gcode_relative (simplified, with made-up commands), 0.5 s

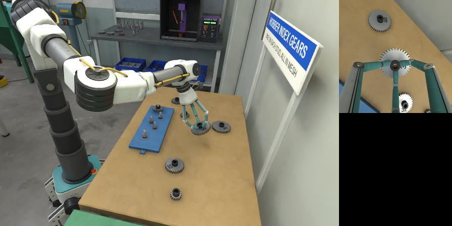R 548 -511 121, 35 -22 -91, -48 -88 3, 21, tips 0 -18 198, 14 9 199, -13 8 199. Base. Camera 22 -1081 694, 44 70 -56, 86 -52 3

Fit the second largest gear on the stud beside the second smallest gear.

G91 G1 X-27.2 Y115.6 Z0.0 A4.6 B1.4 C0.7 S6.6
